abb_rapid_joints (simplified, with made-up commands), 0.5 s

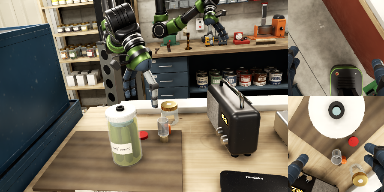R joints 39 18 97 16 -77 155, 524 -544 1099, 0 -3 -100, -97 22 -1, 101, tips 0 -60 146, 12 58 147, -12 59 146. L joints 7 -7 130 46 -105 89, 461 180 1133, 39 -3 -92, -9 -100 0, 126, tips 0 75 145, 12 -74 147, -12 -74 147. Torso joints 816. Base. Camera 947 -1011 1367, -61 69 -39, 77 63 -10
T_ROB_R: MoveAbsJ [38.8,18.1,96.8,15.6,-77.4,155.3], v10, fine, tool0;
T_ROB_R: g_MoveTo 101.0;
T_ROB_R: Set_thumb [0.0,-59.6,145.6];
T_ROB_R: Set_index [11.5,58.4,146.5];
T_ROB_R: Set_middle [-11.5,58.7,146.4];
T_ROB_L: MoveAbsJ [7.3,-6.7,130.2,45.8,-105.0,89.0], v10, fine, tool0;
T_ROB_L: g_MoveTo 126.1;
T_ROB_L: Set_thumb [0.0,75.2,145.4];
T_ROB_L: Set_index [11.5,-74.1,146.5];
T_ROB_L: Set_middle [-11.5,-74.1,146.5];
Set_torso [816.2];
Set_base [0.0,0.0,0.0];

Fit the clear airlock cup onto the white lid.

T_ROB_R: MoveAbsJ [23.1,8.9,98.6,-1.6,-63.9,154.9], v200, fine, tool0;
T_ROB_R: g_MoveTo 100.3;
T_ROB_R: Set_thumb [0.0,-59.3,145.8];
T_ROB_R: Set_index [11.5,58.2,146.5];
T_ROB_R: Set_middle [-11.5,58.2,146.4];
T_ROB_L: MoveAbsJ [7.3,-6.8,130.2,45.8,-104.9,89.0], v10, fine, tool0;
Set_base [0.0,-0.1,0.0];
